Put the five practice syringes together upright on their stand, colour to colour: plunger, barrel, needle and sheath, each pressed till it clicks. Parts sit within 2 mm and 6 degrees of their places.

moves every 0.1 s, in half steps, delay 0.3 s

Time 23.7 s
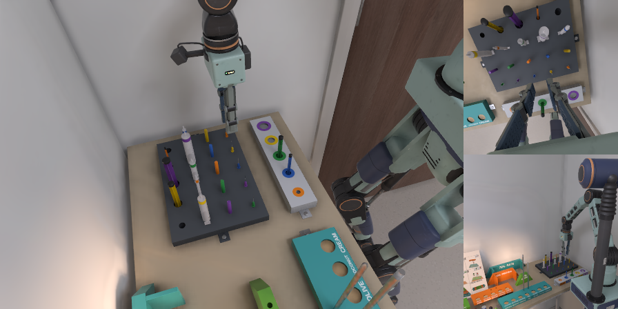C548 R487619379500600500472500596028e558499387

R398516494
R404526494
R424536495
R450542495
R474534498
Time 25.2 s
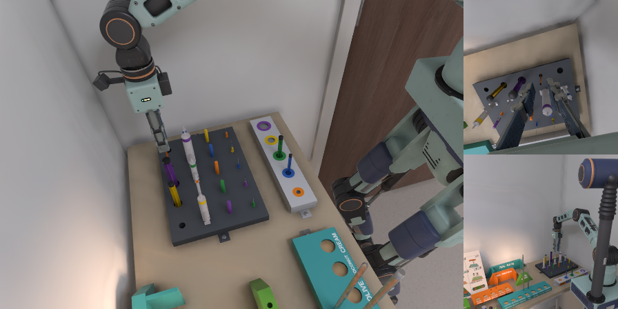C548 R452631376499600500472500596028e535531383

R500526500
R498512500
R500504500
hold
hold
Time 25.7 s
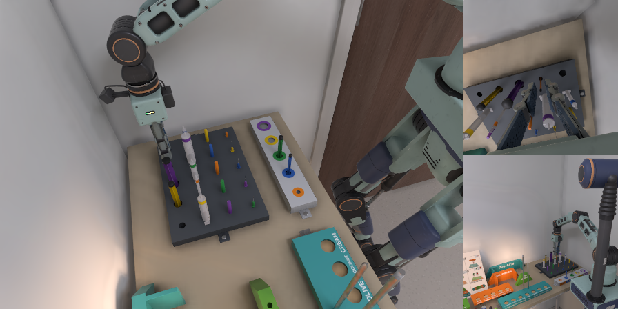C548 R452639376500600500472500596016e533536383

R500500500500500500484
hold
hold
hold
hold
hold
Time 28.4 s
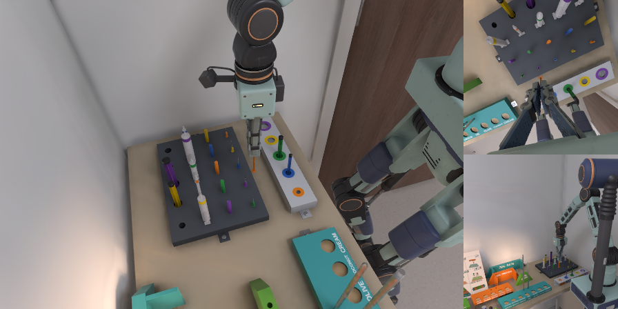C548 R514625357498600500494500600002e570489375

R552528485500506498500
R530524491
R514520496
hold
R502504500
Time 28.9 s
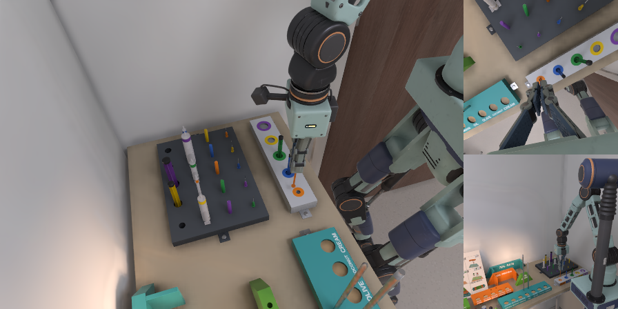C548 R530631352499600500500500600002e574487370

R500500500
hold
hold
R500504500
R500508500500498500500
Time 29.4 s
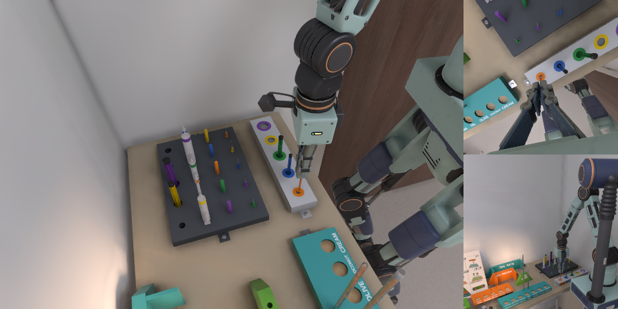C548 R531633352499600500500500600002e573488370

R500508500500484500500
R500506500500470500500
R500504500500464500500
R500502500500466500500
R500500500500480500500
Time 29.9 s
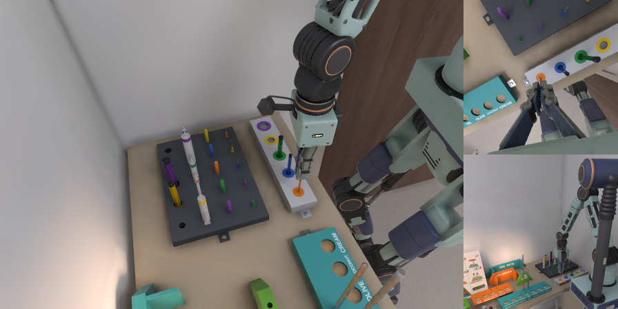C548 R531635352500600500485500599002e571489370

hold
hold
R500508500
R500516500
R500518500
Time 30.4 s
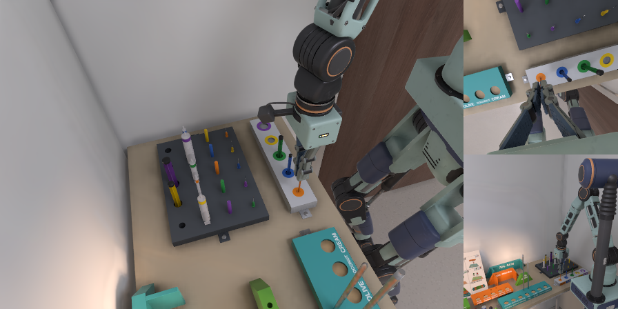C548 R531635352499600500473500596002e571489372

R502520500
R502522500
hold
hold
R502512500
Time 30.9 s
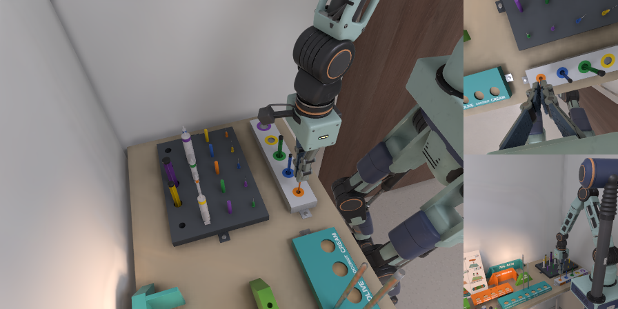C548 R531636352499600500473500596002e569490371

R502502500500500500510
R502500500
R500500500
hold
hold
hold
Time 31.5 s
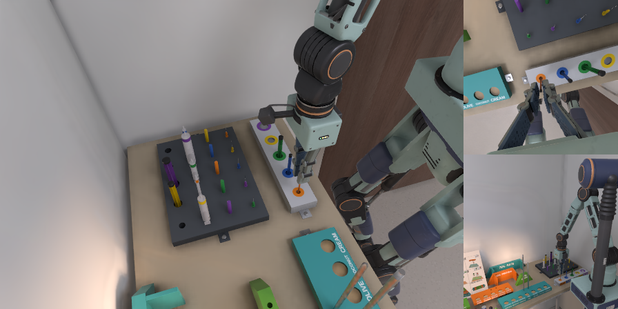C548 R531636352499600500473500596016e570490371

R500482500500500500512
R500464500
R498450500
R492448500
R466458499
R438472497
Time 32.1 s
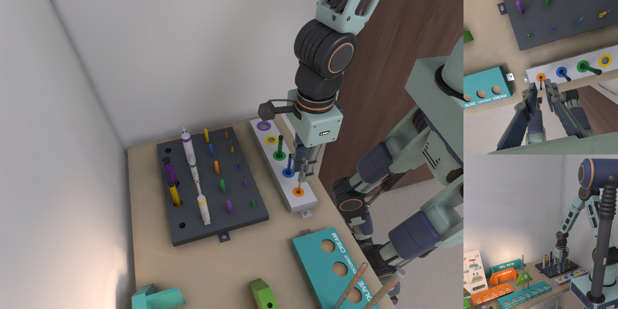C548 R531631352499600500473500596028e575486373

R414484494
R402492492
R398496494
R398498494
R398502494
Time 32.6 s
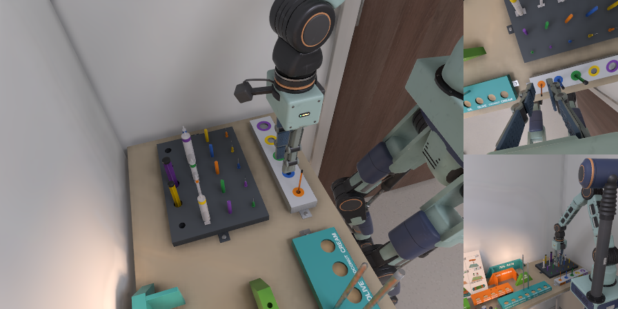C548 R513622351499600500473500596028e570489374

R398504492
R398506492
R398508492
R402512492
R406516494
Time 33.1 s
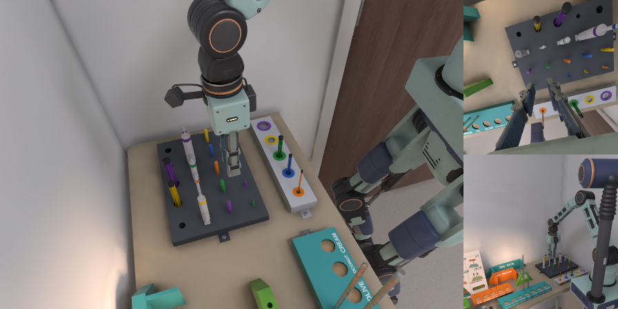C548 R488622349500600500473500596028e554503373

R422518495
R440518495
R462516497
R480514498
R492508500
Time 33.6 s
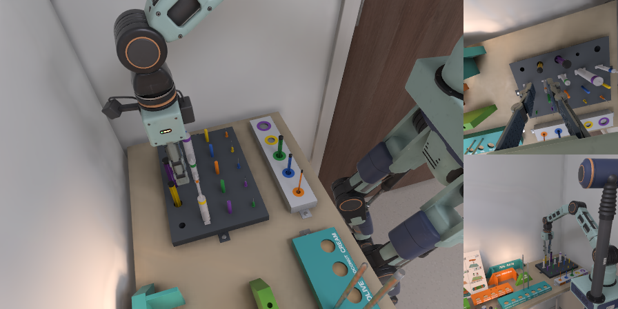C548 R463626348500600500473500596028e540521370

hold
hold
hold
R500514500
R500528500
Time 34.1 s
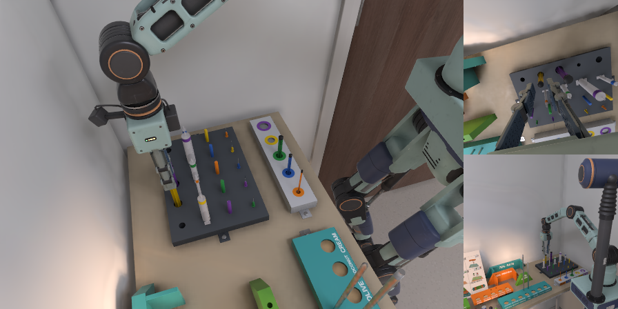C548 R460628347499600500473500596028e539524370

R500536498
R500534498500500500497
R502526500
R500512502
R500504502
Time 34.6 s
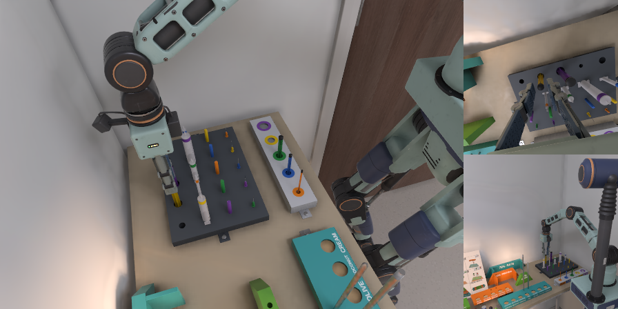C548 R460635347499600500473500596027e537527369

hold
R500500500500500500475
hold
hold
hold
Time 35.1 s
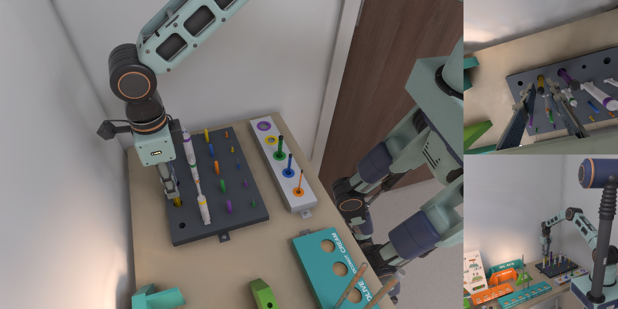C548 R460637347499600500473500596023e537528369

hold
hold
hold
hold
R500484500e502494508
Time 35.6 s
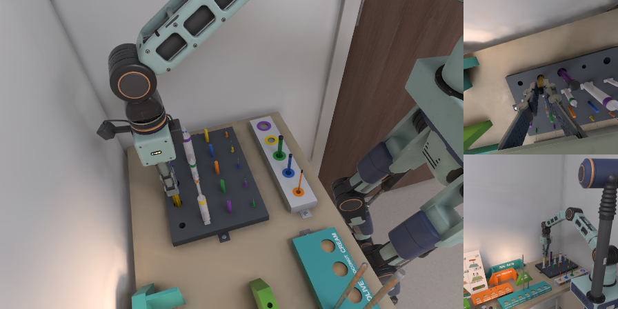C548 R460637347499600500473500596012e537528369

R500466500
R500450500
R506446502
R524454520500502498500
R545464537500506498500
R563472553500510500500
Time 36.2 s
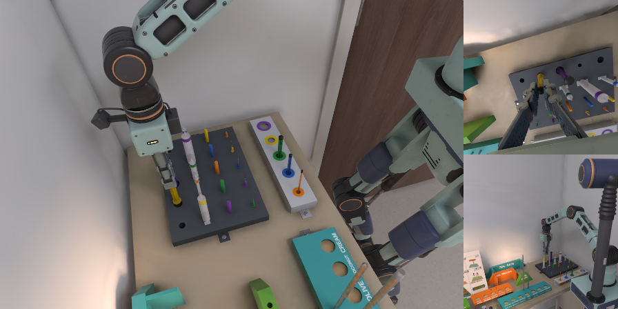C548 R461627348499600500473500596012e539523371

R573478561500510500500
R577484565500510498500
R577490567500510498500
R577492565500512498500
R579494565500512498500
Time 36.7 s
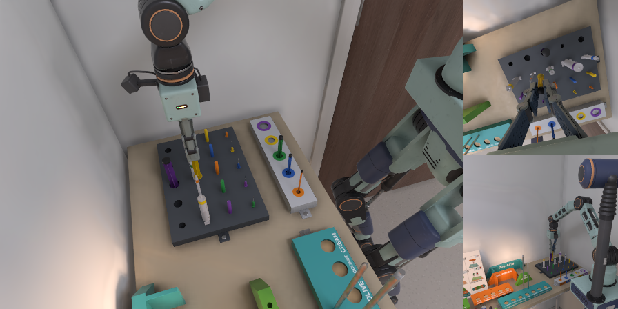C548 R480620363498600500481500598012e552504379

R579498565502510498500
R577502565502510498500
R577504563500510498500
R577510563500510498500
R573518561500510498500
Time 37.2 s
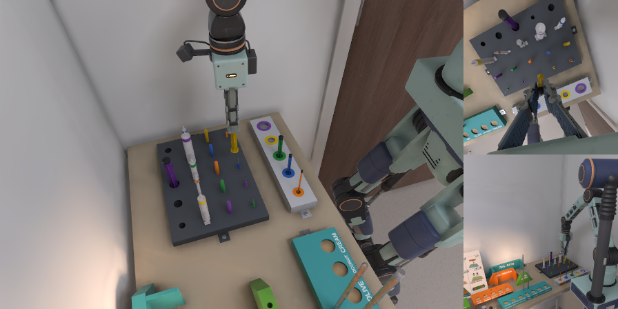C548 R499619379498600500491499600012e567492385

R565526555500510498500
R549536541
R530540525502504500500
R514534510
R504522502
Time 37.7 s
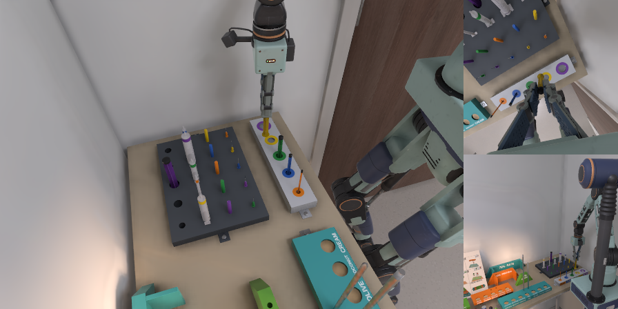C548 R517625394499600500499500600012e574488391

R500510500
hold
hold
R500504500
R500508500498498500500
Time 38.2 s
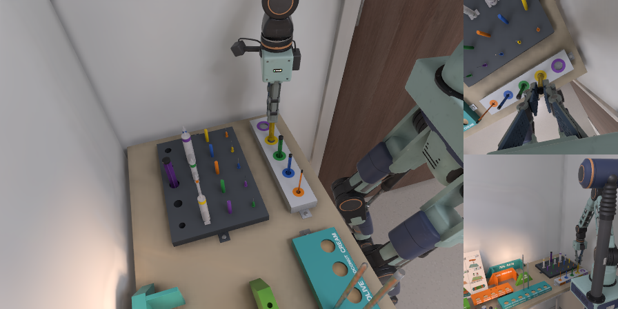C548 R519631396499600501500499600012e571490391

R500510498498484500500
R500508498500470500500
R500504500500464500500
R500504502500466500500
R500504500500478500500
hold
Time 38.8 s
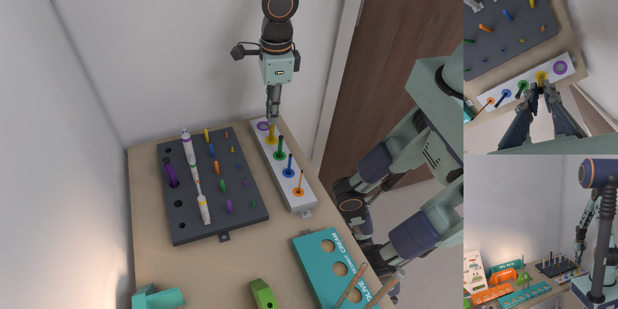C548 R519632395499600500482500598012e571491393

R500500500
hold
hold
hold
R500508500
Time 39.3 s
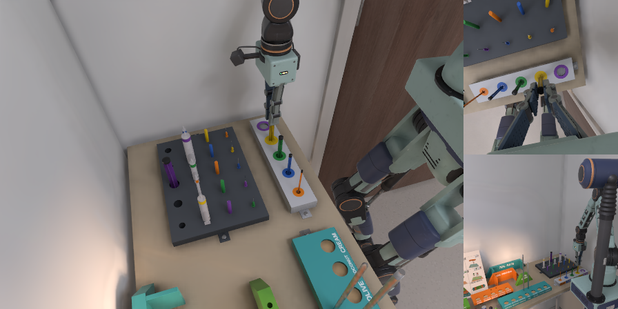C548 R519632396499600500472500596012e571491394

R500516500
R502518500
R502522500
hold
hold
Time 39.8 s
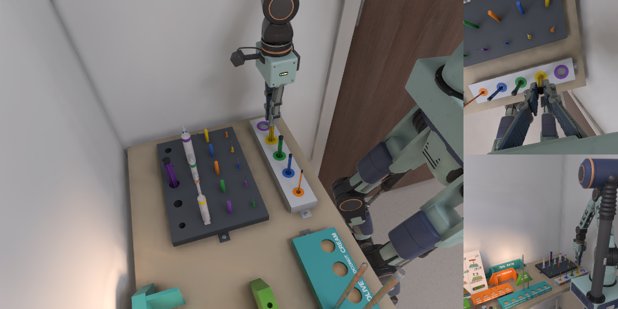C548 R519633396499600500472500596012e570491394

hold
R500510500
R500502500500500498511
hold
R500500500
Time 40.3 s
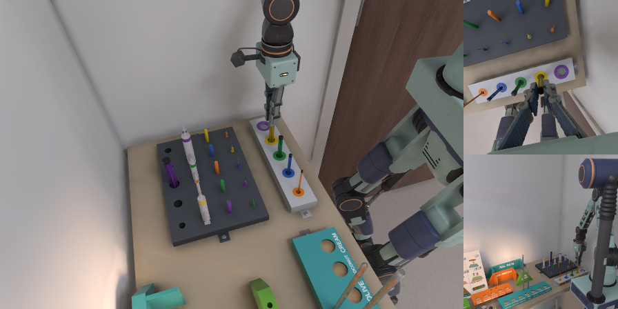C548 R519634396499600500472500596013e570491394

hold
hold
hold
R500482500500500500511
R500464500
R498450498
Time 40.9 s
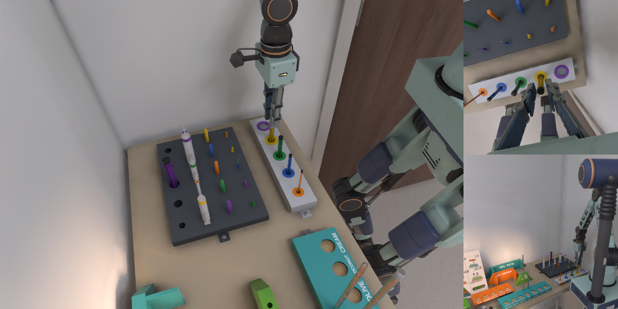C548 R519634396500600500472500596024e569492394

R492448496
R470458487
R445472471e486506496
R425484457500500500500
R413490454
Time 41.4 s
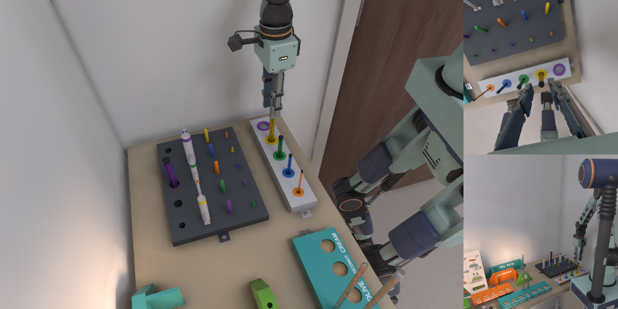C548 R514621393499600500472500596034e576487392

R409494452
R409498452
R409502452
R409504452
R409506452
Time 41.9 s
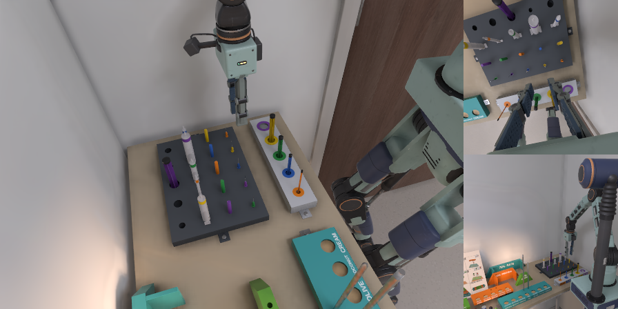C548 R493619382500600500472500596034e563495389

R411508452
R413510454
R417514456
R431518463
R445518471
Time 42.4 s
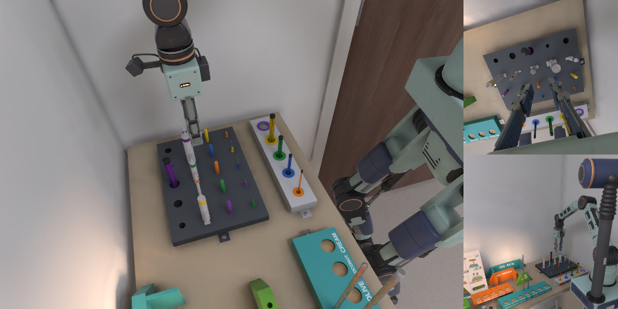C548 R469620369500600500473500596034e546511382

R466516483
R482514492
R494508496
R498502500
hold
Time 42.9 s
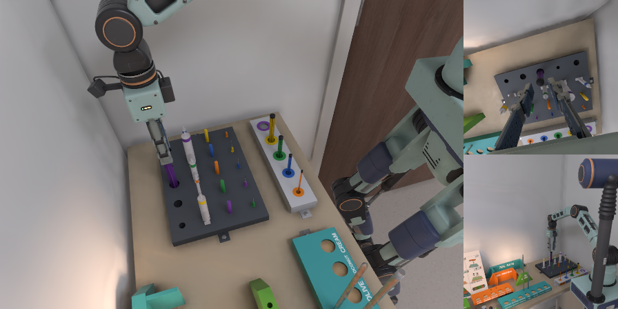C548 R456625362500600500473500596034e538525377

hold
R500514500
R500528500
R502538500
R502536500500500500496
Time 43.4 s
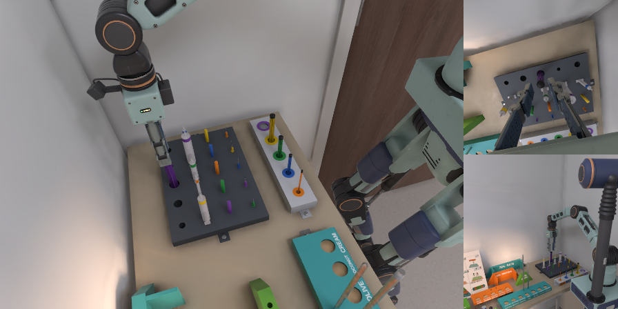C548 R456627362499600500473500596035e538525377

R500524500
R500512500
hold
hold
R498500500500500500470
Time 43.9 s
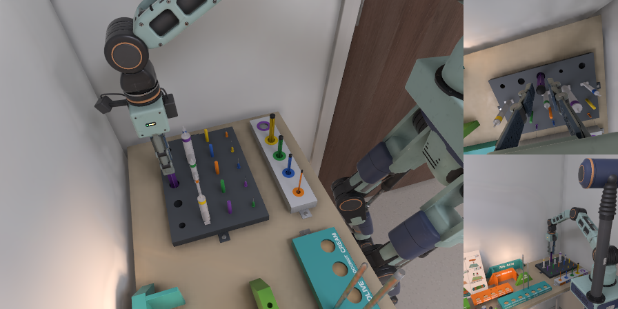C548 R456634362499600500473500596030e536529377

hold
R500500500
hold
hold
hold
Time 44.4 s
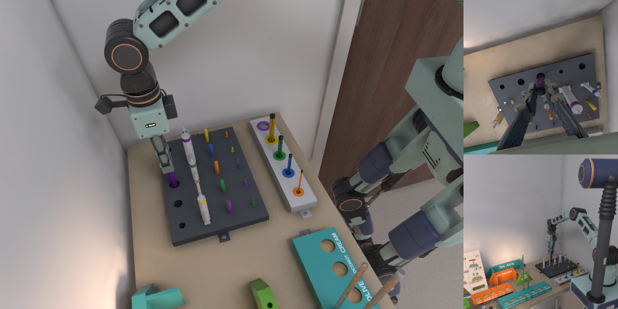C548 R456634362499600500473500596017e536529377

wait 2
R500482500
R500462500
R500434500
R504416504
R520416516500504498500
